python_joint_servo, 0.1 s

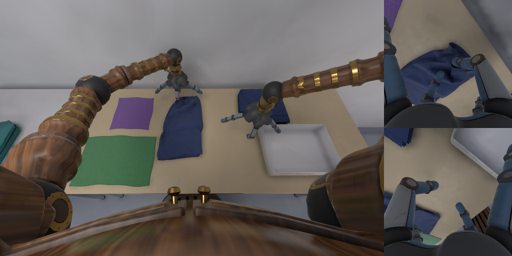R joints 58 102 -131 127 73 -50 -95, 484 -326 966, -1 0 -100, -97 25 1, 70, tips 0 -45 179, 146 0 158, 0 45 179, -146 0 157. L joints 19 67 -92 65 69 -78 -135, 784 63 897, 0 0 -100, 100 -5 0, 36, tips 0 28 179, 146 0 157, 0 -27 179, -146 0 157. Torso joints 480. Base. Camera 103 -4 1705, 46 -1 -89, -3 -100 0
right.servo_j([1.018, 1.786, -2.295, 2.220, 1.280, -0.871, -1.663])
right.gripper.move(0.070)
right.move_thumb(0.000, -0.045, 0.179)
right.move_index(0.146, 0.000, 0.158)
right.move_middle(0.000, 0.045, 0.179)
right.move_ring(-0.146, 0.000, 0.157)
left.servo_j([0.337, 1.163, -1.603, 1.129, 1.212, -1.367, -2.362])
left.gripper.move(0.036)
left.move_thumb(0.000, 0.028, 0.179)
left.move_index(0.146, 0.000, 0.157)
left.move_middle(0.000, -0.027, 0.179)
left.move_ring(-0.146, 0.000, 0.157)
torso.move(0.480)
base.move(0.000, 0.000, 0.000)

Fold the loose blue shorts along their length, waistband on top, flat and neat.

right.move_ring(-0.147, 0.000, 0.157)
left.servo_j([0.337, 1.152, -1.594, 1.130, 1.198, -1.372, -2.222])
left.gripper.move(0.031)
left.move_thumb(0.000, 0.025, 0.178)
left.move_index(0.144, 0.000, 0.158)
left.move_middle(0.000, -0.022, 0.177)
left.move_ring(-0.146, 0.000, 0.158)
